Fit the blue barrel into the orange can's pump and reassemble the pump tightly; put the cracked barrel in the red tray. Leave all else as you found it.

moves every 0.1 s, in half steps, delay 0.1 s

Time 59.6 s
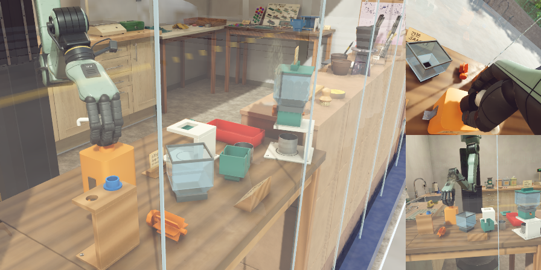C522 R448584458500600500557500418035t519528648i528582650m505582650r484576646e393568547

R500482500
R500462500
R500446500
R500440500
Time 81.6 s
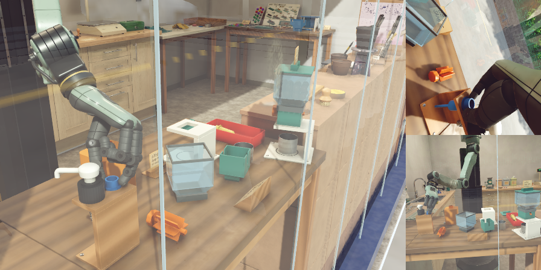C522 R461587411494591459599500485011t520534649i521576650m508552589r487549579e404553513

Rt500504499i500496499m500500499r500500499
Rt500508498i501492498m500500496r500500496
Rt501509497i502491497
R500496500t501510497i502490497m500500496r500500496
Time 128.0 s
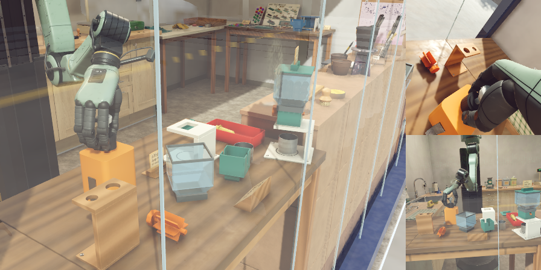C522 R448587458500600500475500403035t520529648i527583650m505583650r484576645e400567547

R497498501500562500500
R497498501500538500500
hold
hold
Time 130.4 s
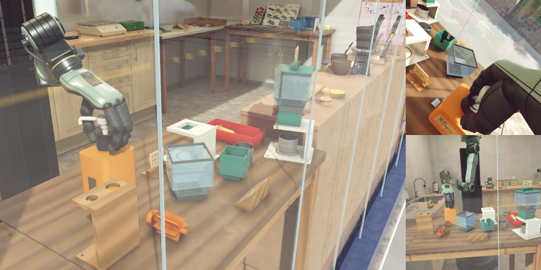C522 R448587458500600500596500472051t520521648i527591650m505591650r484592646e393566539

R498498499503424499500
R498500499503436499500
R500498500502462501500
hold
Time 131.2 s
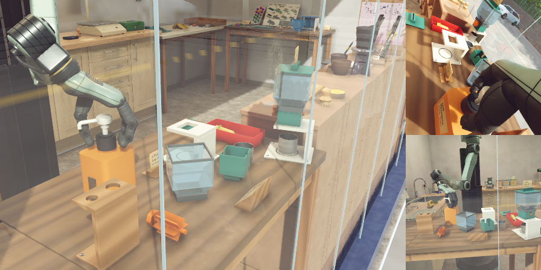C522 R448587458500600500597500526051t520521648i527591650m505591650r484592646e397559523

Rt500505500i500496500m500495500r500495500
Ri500496500
Rt500504500i500496500m500495500r500495500
Rt500503500i500496500m500495500r500495500
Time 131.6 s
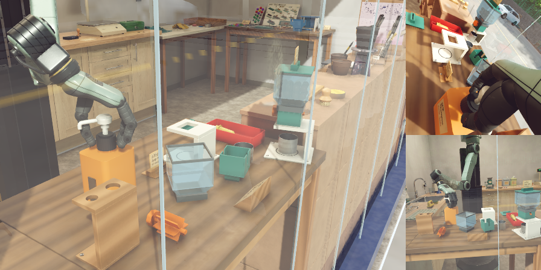C522 R448587458500600500597500526043t520525648i527587650m505587650r484588646e397559523

Rt500503500i500496500m500495500r500495500
Rt500504500i500496500m500495500r500495500
Rt500507499m501498499r500496500
Rt502525494i500487497m501494498
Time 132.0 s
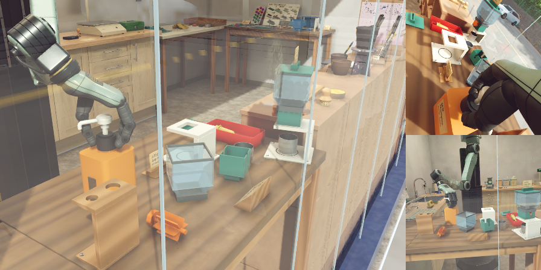C522 R448587458500600500597500526038t520527649i527584650m505583650r484582646e397559523

Rt504541485i500478493m501489495
R500500500500506500500t505544482i500475492m500486495
R502500501500540500500t505545482i499473492m500484495r499499500
R503500502500576500500t505544482i498473491r499497500
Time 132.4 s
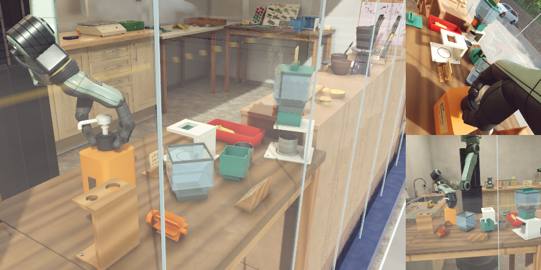C522 R447587458500600500597500524034t520530648i528583650m505583650r484580646e396559523

R503500502498588499500i498473491
R504502500497584501500
R503502499499580502500
R503502499500576500500
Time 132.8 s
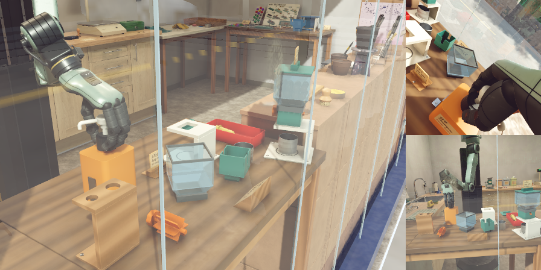C522 R448587458500600500591501458033t521530648i527583650m504583650r483577646e393565538

R501502498498574499500
R501500498497572501500
R501502498499572502500
R502502497500570500500
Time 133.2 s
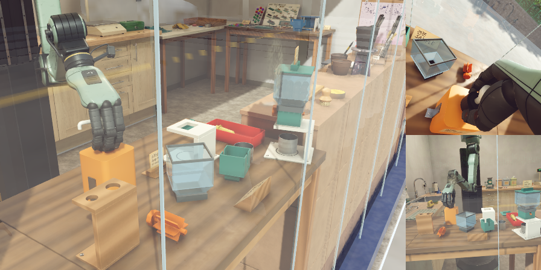C522 R448587458500600500560500420033t521531648i527584650m504583650r483577645e392568549

R499500497500570500500t503543482m502484494
R499502497500570500500
R499502497500572500500
R499500497500576500500
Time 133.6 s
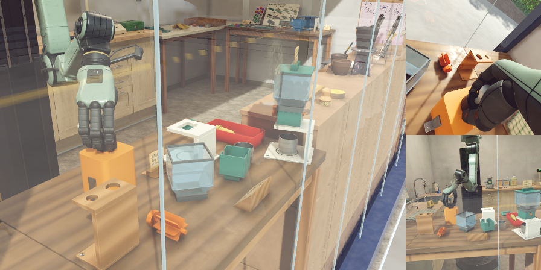C522 R448587458501600500504500400033t521531648i527583650m505583650r483577645e395568550

R499502497501580503500
R499502497502584501500
R497500498502576501500
R497500498502546501500
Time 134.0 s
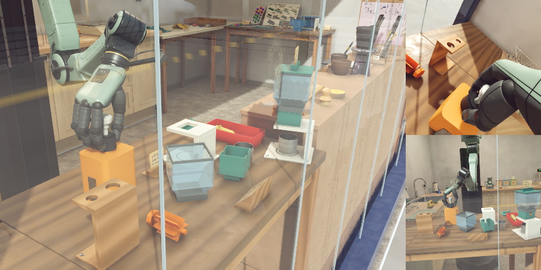C522 R449587458501600500446500416033t521531648i527583650m505583650r483577645e405565544

hold
hold
R497498501500500500500
hold
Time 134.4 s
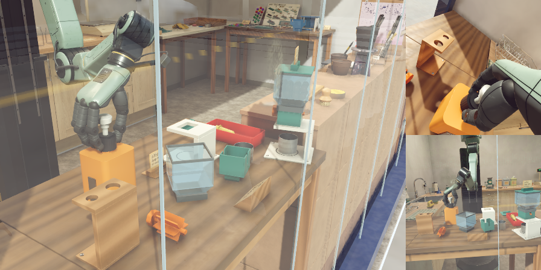C522 R448587458500600500435500424033t521530648i527583650m505583650r483577645e409563540

Rt502543482
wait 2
R497500501t500525493i500484496m501491497
R497500501500496500500t500502500i500498500m500499500
Rt500499500i500501500m500501500r500501500
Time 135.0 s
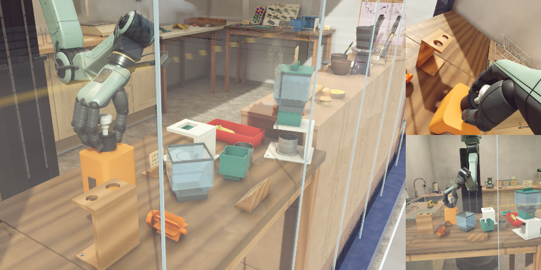C522 R448587458500600500435500424034t521530648i528584650m505583650r483577645e409563540

R498502499
Rt499500500i499501500m500501500r500502500
R500500500500492500500m500501500r500502500
R500500500500470500500t499497499i500505500m500505500r500505500
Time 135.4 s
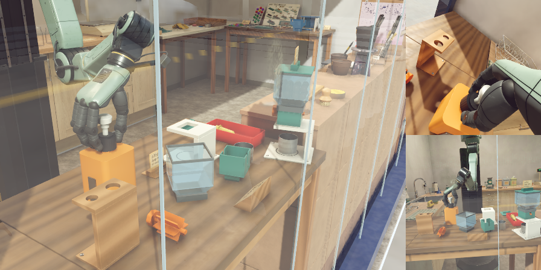C522 R448587457500600500436500423039t521527649i527585650m505584650r483578646e409563540

R499500502501446498500t499492499i500509499m500508499r500511500
R498500503501430498500t498491500i500508500m500508500r500512500
R499500502500424500500t499496500i500503500m500504500
R500500500498422499500i500499500m501500500
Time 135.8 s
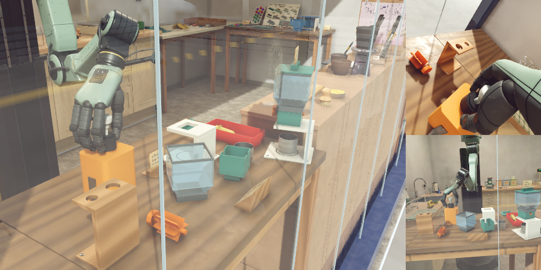C522 R448588458500600501474501404054t520519648i527594650m505592650r483590646e402566546

R500500500498424499500t500502500i500497500
R499498502498428499500
R499498502499430497500
R499500502501430498500
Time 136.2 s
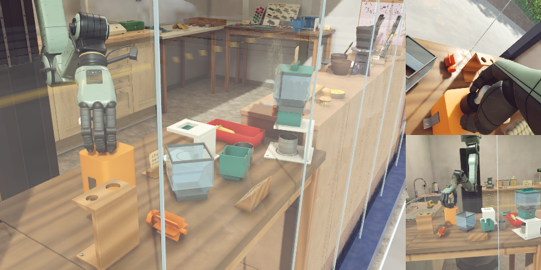C522 R448587458499600500529500404052t520521648i527591650m506592650r483592646e394568550

R500500500500430500500
R500500500500428500500
R500500500501428498500
R500498500501426498500
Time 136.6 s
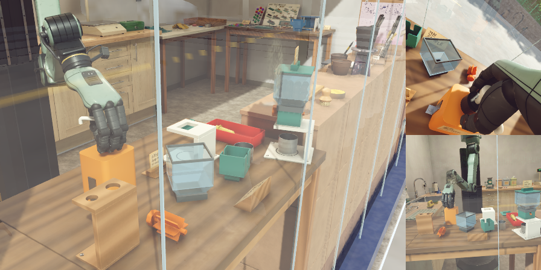C522 R448588458499600500575501433051t520521648i527591650m506592650r483592646e392568547

R498498499501426498500
R498500499501430498500
R498500499503440499500
R500498500502464501500
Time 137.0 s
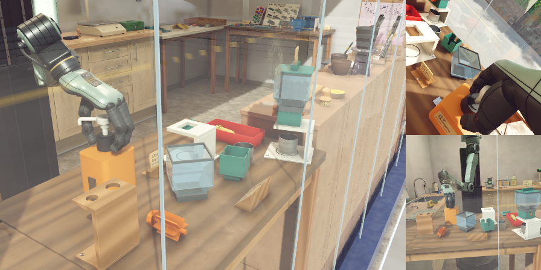C522 R448588458500600499597500475051t520521648i527591650m506592650r483592646e393565536

R500498500
hold
hold
Rt500502500i500498500m500498500r501498500
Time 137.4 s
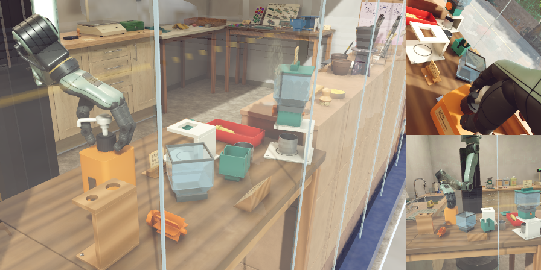C522 R448587458500600500600500491051t520521648i527591650m506592650r483592646e394563532

Rt500504500i500495500m500495500r501495500
Ri500495500r500495500
Rt499504500i500495500m500495500r500495500
Rt499504500i500495500m500495500r500495500
